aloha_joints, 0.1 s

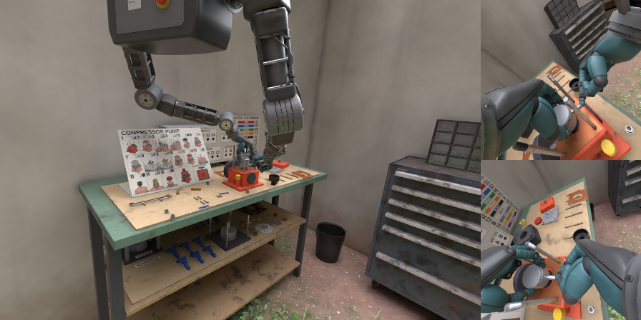R joints 3 15 -28 77 47 -33 52, 474 -49 125, -2 86 -51, 84 -26 -47, 0, tips 21 44 81, 17 46 124, 6 43 75, -10 40 67. L joints 24 19 -63 82 7 -45 38, 488 5 141, 3 0 -100, -89 45 -3, 40, tips 14 -19 124, 24 -73 126, 5 -74 125, -10 -43 56. Torso joints 700. Base. Camera -525 -546 425, 84 48 -24, 51 -86 6
[0.415, 0.336, -1.091, 1.430, 0.115, -0.794, 0.661, 0.41, 0.014, -0.019, 0.124, 0.024, -0.073, 0.126, 0.005, -0.074, 0.125, -0.010, -0.043, 0.056, 0.046, 0.262, -0.493, 1.340, 0.817, -0.575, 0.901, 0.00, 0.021, 0.044, 0.081, 0.017, 0.046, 0.124, 0.006, 0.043, 0.075, -0.010, 0.040, 0.067, 0.700, 0.000, 0.000, 0.000]

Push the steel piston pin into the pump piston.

[0.414, 0.336, -1.091, 1.432, 0.116, -0.794, 0.661, 0.26, 0.018, -0.040, 0.119, 0.023, -0.063, 0.123, 0.006, -0.066, 0.123, -0.010, -0.043, 0.056, 0.036, 0.280, -0.490, 1.356, 0.848, -0.571, 0.887, 0.00, 0.021, 0.044, 0.081, 0.016, 0.050, 0.125, 0.006, 0.043, 0.075, -0.010, 0.040, 0.067, 0.700, 0.000, 0.000, 0.001]
